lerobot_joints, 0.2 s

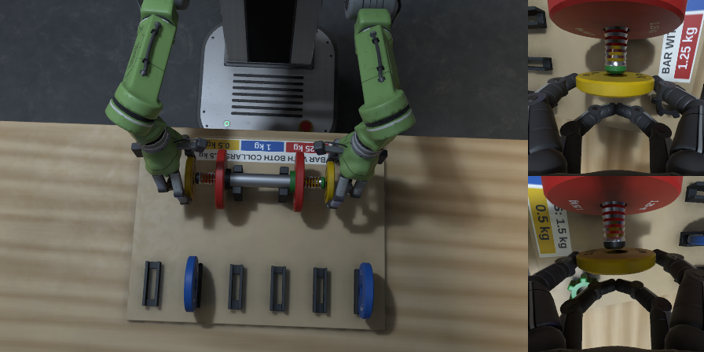R joints 3 -33 76 72 57 -126 44, 486 -161 88, 25 21 -95, 97 1 25, 80, tips 18 -47 146, 18 49 146, -18 4 139, -18 -6 139. L joints 2 -30 69 80 60 -130 48, 481 160 89, 25 -20 -95, -97 -1 -26, 80, tips 18 46 146, 18 -49 146, -18 -5 139, -18 6 139. Torso joints 732. Base. Camera 768 19 1327, -23 -1 -97, -4 100 0
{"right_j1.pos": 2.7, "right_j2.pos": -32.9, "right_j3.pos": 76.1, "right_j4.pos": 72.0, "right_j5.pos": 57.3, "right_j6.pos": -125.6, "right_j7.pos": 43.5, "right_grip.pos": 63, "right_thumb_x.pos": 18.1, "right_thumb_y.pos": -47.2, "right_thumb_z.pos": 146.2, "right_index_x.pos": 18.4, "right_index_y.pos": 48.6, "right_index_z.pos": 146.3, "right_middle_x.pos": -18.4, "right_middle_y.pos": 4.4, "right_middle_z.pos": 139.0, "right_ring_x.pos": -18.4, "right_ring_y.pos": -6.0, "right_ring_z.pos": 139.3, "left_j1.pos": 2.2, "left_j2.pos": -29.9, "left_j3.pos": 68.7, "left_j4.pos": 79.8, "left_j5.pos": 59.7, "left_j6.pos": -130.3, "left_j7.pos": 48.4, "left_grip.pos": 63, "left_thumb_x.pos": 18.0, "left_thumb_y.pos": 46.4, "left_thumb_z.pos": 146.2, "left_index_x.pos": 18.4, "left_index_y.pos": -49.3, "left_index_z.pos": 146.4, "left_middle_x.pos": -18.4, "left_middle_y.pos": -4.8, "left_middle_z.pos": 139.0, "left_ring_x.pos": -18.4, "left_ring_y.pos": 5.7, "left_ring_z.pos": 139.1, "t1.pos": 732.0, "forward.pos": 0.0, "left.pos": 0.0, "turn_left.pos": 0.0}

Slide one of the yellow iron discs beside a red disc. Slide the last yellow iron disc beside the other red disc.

{"right_j1.pos": 2.9, "right_j2.pos": -33.3, "right_j3.pos": 76.6, "right_j4.pos": 72.1, "right_j5.pos": 57.8, "right_j6.pos": -126.0, "right_j7.pos": 43.7, "right_grip.pos": 51, "right_thumb_x.pos": 18.2, "right_thumb_y.pos": -8.1, "right_thumb_z.pos": 137.4, "right_index_x.pos": 18.4, "right_index_y.pos": -7.3, "right_index_z.pos": 128.3, "right_middle_x.pos": -18.4, "right_middle_y.pos": -11.1, "right_middle_z.pos": 130.6, "right_ring_x.pos": -18.4, "right_ring_y.pos": 9.9, "right_ring_z.pos": 130.9, "left_j1.pos": 2.5, "left_j2.pos": -30.1, "left_j3.pos": 69.1, "left_j4.pos": 79.8, "left_j5.pos": 60.4, "left_j6.pos": -130.6, "left_j7.pos": 48.5, "left_grip.pos": 52, "left_thumb_x.pos": 18.2, "left_thumb_y.pos": 6.7, "left_thumb_z.pos": 136.7, "left_index_x.pos": 18.4, "left_index_y.pos": 5.9, "left_index_z.pos": 129.4, "left_middle_x.pos": -18.4, "left_middle_y.pos": 10.2, "left_middle_z.pos": 130.1, "left_ring_x.pos": -18.4, "left_ring_y.pos": -9.4, "left_ring_z.pos": 130.2, "t1.pos": 732.3, "forward.pos": 0.0, "left.pos": 0.0, "turn_left.pos": 0.0}
